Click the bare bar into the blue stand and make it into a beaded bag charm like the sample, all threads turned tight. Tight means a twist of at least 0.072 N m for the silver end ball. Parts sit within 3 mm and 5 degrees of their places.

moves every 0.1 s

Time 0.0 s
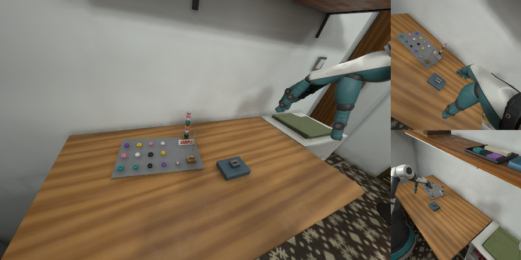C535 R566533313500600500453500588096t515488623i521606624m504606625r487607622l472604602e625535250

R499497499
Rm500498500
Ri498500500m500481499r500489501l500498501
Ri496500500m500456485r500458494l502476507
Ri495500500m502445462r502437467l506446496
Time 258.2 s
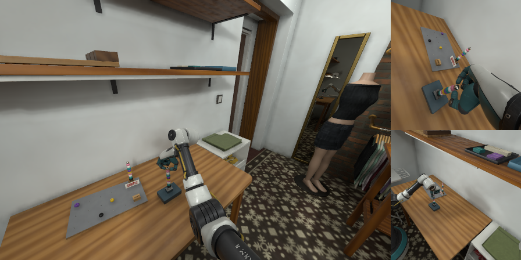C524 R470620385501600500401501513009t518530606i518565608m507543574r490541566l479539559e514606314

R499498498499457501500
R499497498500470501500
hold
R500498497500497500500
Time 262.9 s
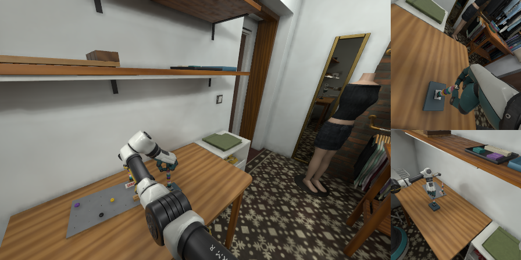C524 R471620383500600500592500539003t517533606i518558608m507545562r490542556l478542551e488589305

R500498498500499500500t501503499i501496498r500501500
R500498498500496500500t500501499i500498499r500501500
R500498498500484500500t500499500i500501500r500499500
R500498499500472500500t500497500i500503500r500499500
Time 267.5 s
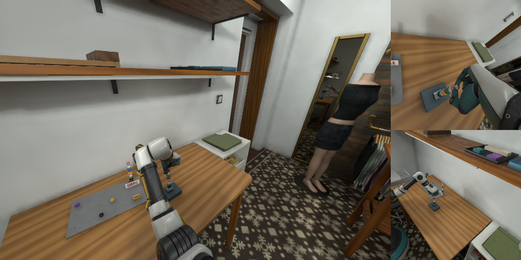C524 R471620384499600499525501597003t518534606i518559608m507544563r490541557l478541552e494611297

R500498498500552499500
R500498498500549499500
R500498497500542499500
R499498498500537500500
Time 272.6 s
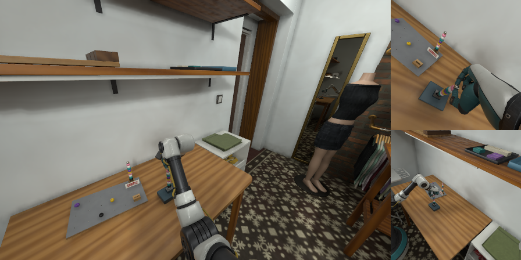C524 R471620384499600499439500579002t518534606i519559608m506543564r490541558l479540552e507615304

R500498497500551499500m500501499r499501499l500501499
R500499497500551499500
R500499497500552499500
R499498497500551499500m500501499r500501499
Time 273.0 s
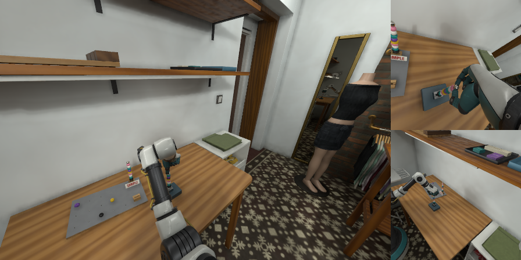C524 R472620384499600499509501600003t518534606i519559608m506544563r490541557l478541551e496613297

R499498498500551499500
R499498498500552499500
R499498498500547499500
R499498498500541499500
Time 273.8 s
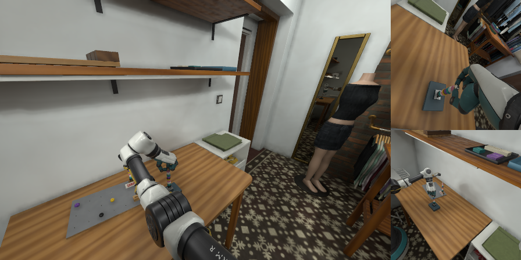C524 R471620383500600500591500541003t517534606i519559608m506545563r490542556l478541551e488589305

hold
R500498499500499500500t501503499i500496498r500501499
R500498499500496500500t500501499i500498499r500501500
R500499499500483500500t500499500i500501500r500499500
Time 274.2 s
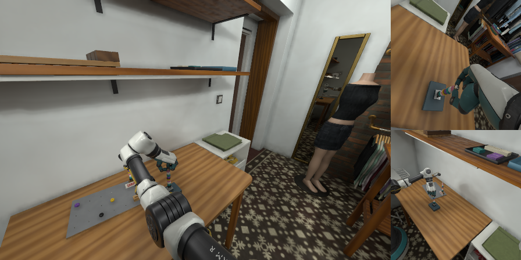C524 R471620383500600500589500545004t517533606i518559608m506545563r490543556l478541551e488590305

R500499499500470500500t500497500i500503500r500499500
R501499499500462500500t500496500i500504500
R501498499500456500500
R500499499500451500500t500499500i500503500m500499502r500500502l500499501
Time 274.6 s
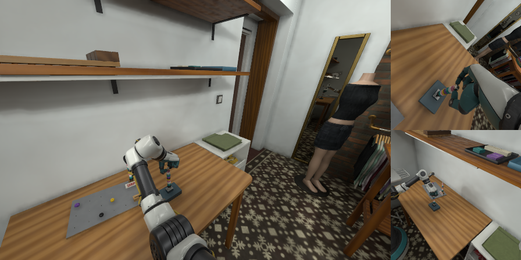C524 R471620384500600499551501586009t517529606i518563608m506545563r490542556l478541551e491605299

R500498499501449500500m500499506r500499504l501498503
R500498500501449500500m500498507l500498505
R500498500501449500500i499500500m500499507r500499506
R499498500500449500500m500500506l500500502
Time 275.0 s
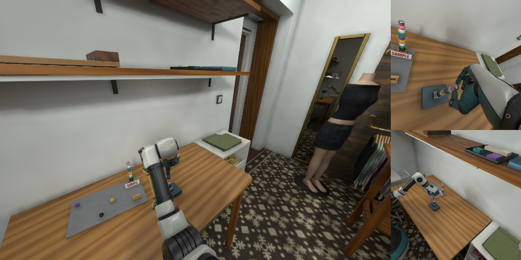C524 R471620384500600500480500598009t517530606i518564608m506543571r490540562l478539556e498614298

R499499500500449500500r500500504l501500502
R499498500500448500500r500500502
R499498499500449500500r500500502l500500502
R499497499499448501500m500500501l500500502
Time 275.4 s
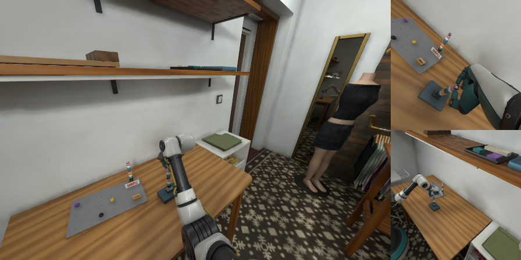C524 R471620384501600501420500560009t517530606i517564608m506543573r490540565l479539558e509614306

R498498498499449501500
R499498499499451501500
R499498498499455500500
R499498498499458500500
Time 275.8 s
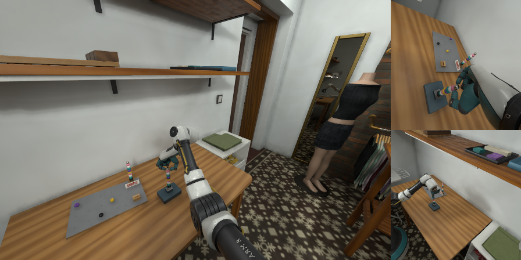C524 R470620384501600500400501496009t517530606i517564608m506543574r490540566l479539559e514602316

R499497497500471501500
R500497497500488501500
hold
hold
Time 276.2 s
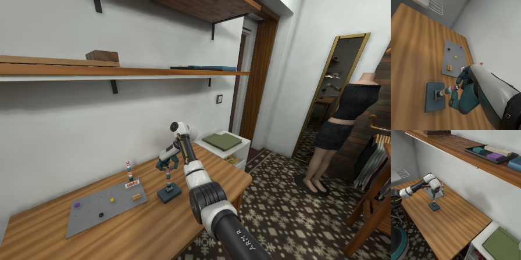C524 R470620384500600500403500478009t517530606i517564608m506543574r490540566l479539559e513593320

hold
R499499499t500505500i501495500
hold
Ri500495500
Rt500498500i500495500
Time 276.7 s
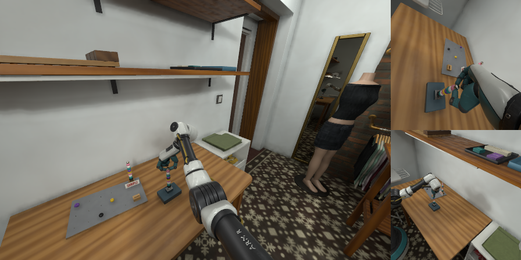C524 R470620384500600500402500478003t517533607i518560609m506543574r490540566l479539559e513593320

Rt500499499i500498498
Rt501503498i501496497m500500497r500500498l500500498
Rt501507497i501495496r500500497l501500497
Rm500500497
R500498498500506500500t501506498i501493498m500500497r500500497l501501497
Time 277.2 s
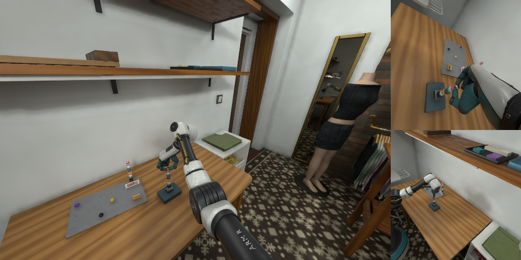C524 R470620384500600500402500478002t518534605i518559607m506543571r490540563l479539557e513593320

R501498498500521500500m500500497r500500497
R501498498500535499500m500500497l500500498
R501498498500544499500t500506497i501494497m500500497r500500497l500500498
R501498499500548500500
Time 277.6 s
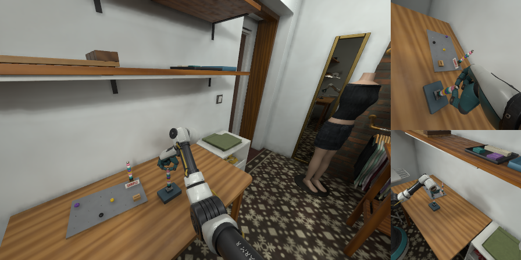C524 R470620384500600500402500521002t517534606i518558608m506543568r490540560l479540554e514606314

R501499498500550500500m500500497r500501497l500501498
R501499498500551500500
R501498498500551499500
R501498498500551499500t501506497m500501498r499501499l500501499
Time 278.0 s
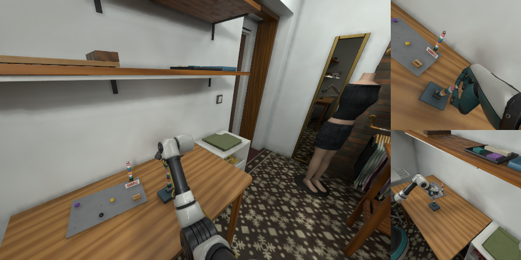C524 R471620384499600499441500580002t517534606i518559608m506543565r491541557l479541552e507615303

R500499497500552499500
R500499497500552499500
R500498497500552499500m500501499r500501499
R500498497500552498500
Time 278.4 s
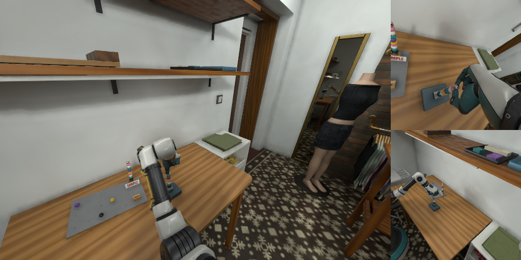C524 R472620384499600499510501599003t517534606i518559608m506545563r490542557l478542551e496613297

R499498498500551498500
R499498498500551499500
R499498498500547500500
R499498498500541500500
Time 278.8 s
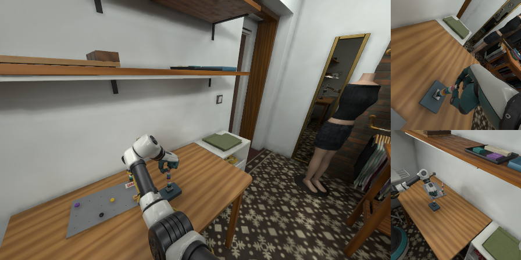C524 R471620384500600500573501569003t517534606i518558608m506545562r490542556l478542551e489601301

R500498498500536500500
R500498498500522500500
R500498498500509500500
hold
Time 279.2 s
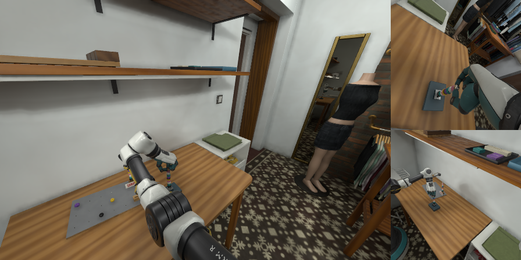C524 R471620383500600500591500540003t517534606i518558608m506545562r490542556l478542551e488589305

hold
R500499498500498500500t502504498i501495497
R500500498500495500500t500501499i500498499
R500500499500483500500t500499500i500501500
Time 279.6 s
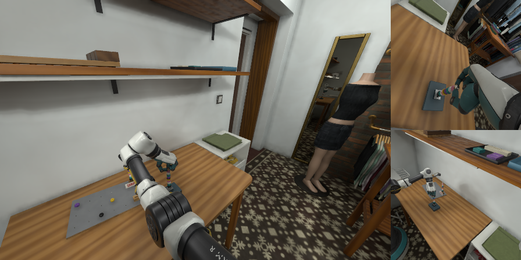C524 R471620383500600500590500543003t517534606i518559608m506545562r490542556l478542551e488590305

R500500499500470500500t500497500i500503500
R501499499501462500500t500495500i500504500
R501499499501454500500
R500498500500448500500t500499500i499503500m500499503r500499502l500499501
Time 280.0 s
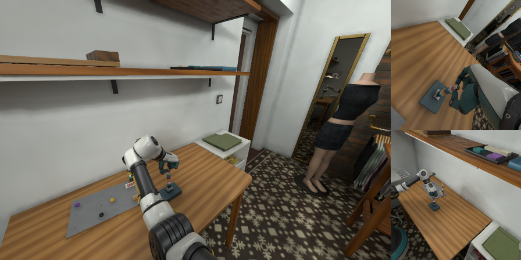C524 R471621384500600500557500582010t517529606i518563608m506545562r490542556l478542551e491606298

R500498500500446500500m500499506r500497503l501497503
R500498500501445500500r500499506l500498505
R500499500501444500500m500500506r500499504
R499498500500445500500t501500501m500500506r500500503l500500503
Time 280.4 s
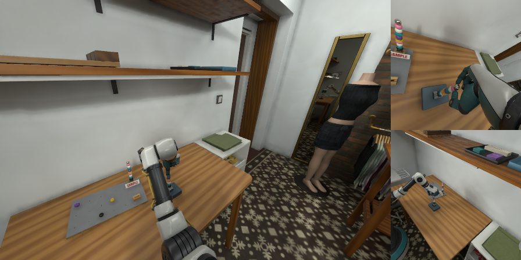C524 R471621384500600500493500600009t517530606i518564608m506544568r490540561l478539555e499615298

R499498500500444500500r500500502
R499498499500449500500r500500502l501500502
R499497499500468501500m500500501r500500502
Rr500500502l500500502
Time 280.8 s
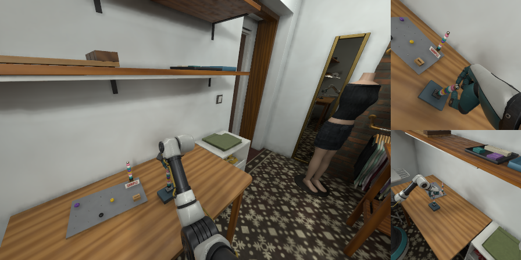C524 R471621384501600501426500568009t518530607i518565608m506544573r490540564l479539558e509614306

Rm500500501r500500502l500500502
hold
R500499498500500500500
hold
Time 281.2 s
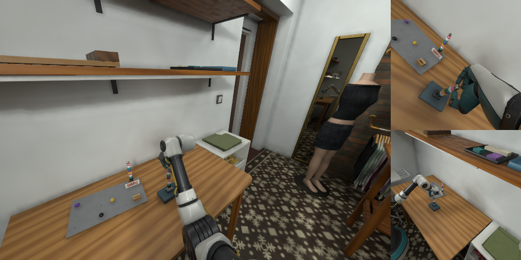C524 R471621384500600500425500566009t518530607i518565608m506544574r490540566l479539560e510614306

Rt500501500i500499500
R500498499t500505500i501495500
hold
Ri501495500
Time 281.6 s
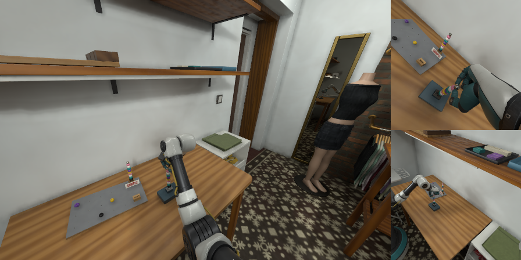C524 R471621384500600500425500566004t518533607i518561608m506544574r490540566l479539560e510614306

Rt500498500i500495500
Rt500500498i500498498
Rt501505496i501494496m500500497r500500498l500500498
Rt501510494i502491494r500500497l501500497
Rm500500497
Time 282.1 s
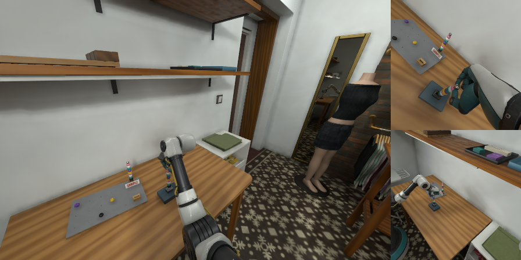C524 R471621384500600500425500566003t518533606i518559607m507544572r490540564l479539558e510614306

R500498498500510500500t501511495i502489495m500500497r500500497l501501497
R500498498500525500500t501510496m500500497r500500497
R500499498500535500500m500500497l500500498
R500499498500539500500m500500497r500500497l500500498
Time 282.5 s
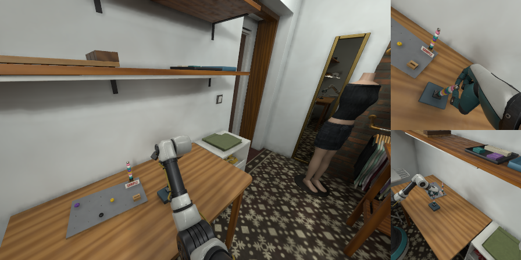C524 R471621384500600500448500585002t516534606i518558607m507544568r490540561l479540555e505616302

R500499498500539499500
R500499498500539499500m500500497r500501497l500501498
R500499497500539499500
R499499497500539499500m500500497l500501498
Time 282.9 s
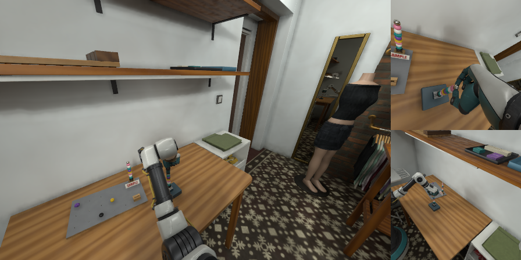C524 R471621384500600500501500600002t516534606i518558607m507544565r490541558l479540553e497614297

R499499497500530499500t503510495m500501498r500501499
R499499498
R499499498500504500500
Rt504510495r499501499l500501499
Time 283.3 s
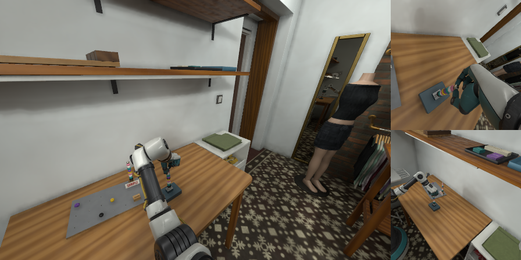C524 R472621384500600500527500596002t516534606i518558607m507545563r490542557l478541551e493611297

hold
Rt503507497i501493497
R499499499500499500500t500502499i500498499r501500500l500499500
R499499499500494500500t500499500i500501500r501499501l500499501
